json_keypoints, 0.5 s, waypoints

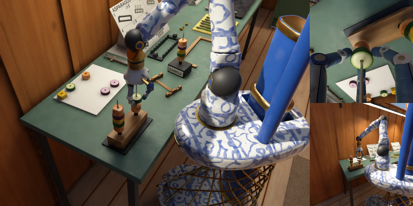R 344 -135 947, 0 -1 -100, 99 -16 0, 42, tips 0 -29 146, 27 15 147, -24 14 146. Base. Camera 518 673 1676, -22 -70 -68, -96 27 3
{"arm": {"points": [344.6, -134.2, 1067.1, 313.5, -130.2, 947.2, 374.9, -140.0, 947.1], "thumb": [0.0, -28.8, 146.3], "index": [26.7, 14.6, 146.7], "middle": [-24.3, 14.0, 146.1]}, "base": [0.0, 0.0, 0.000]}

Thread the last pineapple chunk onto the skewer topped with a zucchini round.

{"arm": {"points": [348.6, -137.3, 1158.6, 313.1, -132.6, 1038.7, 383.2, -143.7, 1038.5], "thumb": [0.0, -34.0, 146.4], "index": [29.7, 16.6, 146.7], "middle": [-28.5, 16.7, 146.1]}, "base": [0.0, -0.1, 0.000]}
